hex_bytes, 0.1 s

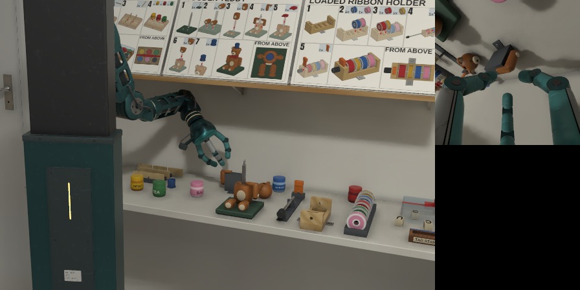R 23 537 1920, 55 83 1, -8 3 100, 40, tips 0 -28 152, 25 14 152, -25 14 153. Base. Camera 641, 1 24 97, 100 -2 0

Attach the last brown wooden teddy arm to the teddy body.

804803809800800800BA8800800800800800800800800800800800800
